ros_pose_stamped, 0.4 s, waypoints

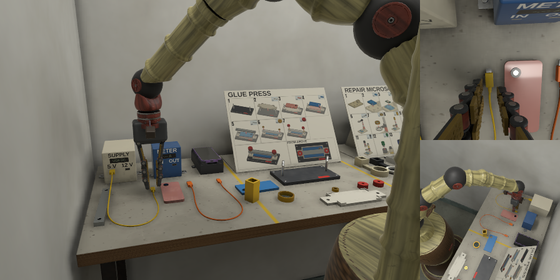R 583 395 881, 1 0 -100, -10 -100 0, 20. Camera -235 524 1235, 90 -34 -28, -35 -94 0
pose: {position: {x: 0.5825, y: 0.3949, z: 0.8811}, orientation: {x: -0.999, y: 0.050, z: -0.004, w: 0.000}}
gripper: {position: 0.0200}

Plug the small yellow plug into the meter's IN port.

pose: {position: {x: 0.5850, y: 0.3977, z: 0.8583}, orientation: {x: -0.999, y: 0.050, z: -0.001, w: -0.001}}
